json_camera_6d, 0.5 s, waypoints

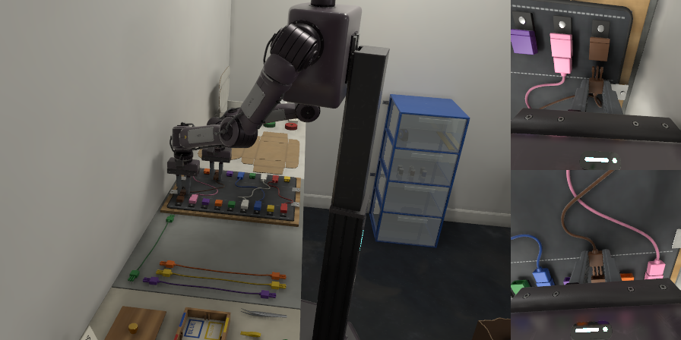R -156 25 1886, -6 91 42, -99 -9 7, 21. L -267 75 1757, -6 91 42, -99 -10 7, 21. Base. Camera 852, 6 -91 -42
{"right": {"position": [-0.156, 0.025, 1.886], "rotation": [-0.100, 0.410, -0.907, -0.993, -0.092, 0.068], "gripper": 0.021}, "left": {"position": [-0.267, 0.075, 1.757], "rotation": [-0.103, 0.412, -0.905, -0.993, -0.099, 0.068], "gripper": 0.021}, "base": [0.000, 0.000, 0.000]}

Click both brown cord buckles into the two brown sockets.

{"right": {"position": [-0.156, 0.026, 1.885], "rotation": [-0.104, 0.411, -0.906, -0.993, -0.097, 0.071], "gripper": 0.000}, "left": {"position": [-0.266, 0.075, 1.755], "rotation": [-0.108, 0.411, -0.905, -0.992, -0.100, 0.073], "gripper": 0.000}, "base": [0.000, 0.000, 0.000]}
